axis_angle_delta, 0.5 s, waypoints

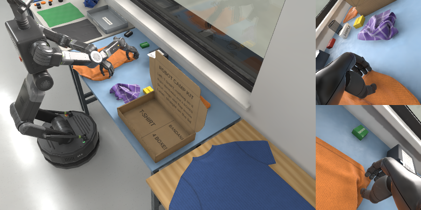R 675 -71 25, 0 0 -100, 100 0 0, 32, tips 15 23 124, 21 70 125, 4 71 125, -12 71 122, -27 73 109. L 405 -151 26, -1 0 -100, -59 81 0, 34, tips 15 -22 124, 21 -72 125, 4 -71 125, -12 -72 122, -27 -74 109. Base. Camera -168 -1655 1385, 39 56 -74, 82 -57 1

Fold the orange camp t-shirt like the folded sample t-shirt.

right position: 0.0 -0.1 -1.2; rotation: -0.05 -0.52 -0.85 0.3; gripper: 3.2; thumb: 0.0 0.0 0.0; index: 0.0 0.1 0.0; middle: 0.0 0.0 0.0; ring: 0.0 0.0 0.0; little: 0.0 0.0 0.0
left position: 0.0 0.0 -1.2; rotation: -0.55 -0.84 0.00 0.4; gripper: 3.4; thumb: 0.0 0.0 0.0; index: 0.0 0.0 0.0; middle: 0.0 0.0 0.0; ring: 0.0 -0.1 0.0; little: 0.0 -0.1 0.0
base: 0.0 0.0 0.0
